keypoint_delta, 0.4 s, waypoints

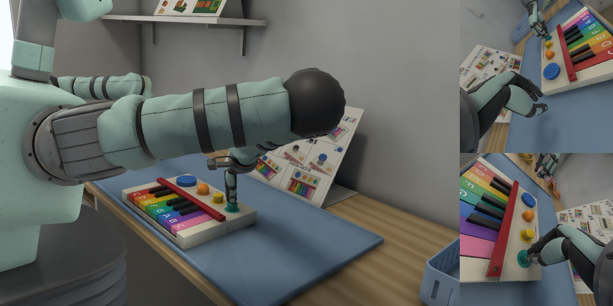R 20 401 862, 0 100 0, -17 0 98, 0, tips 11 31 105, 18 42 106, 3 42 105. L -178 364 1098, 1 100 0, -94 0 34, 15, tips 12 -26 104, 18 -53 105, 3 -53 105. Base. Camera 474, 1 32 95, 100 -4 0

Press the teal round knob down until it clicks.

R502510500499501499499501499t503512495i499494497m500500498 L502501501504500498496500501t500500500i500500500m500500500 B500500500
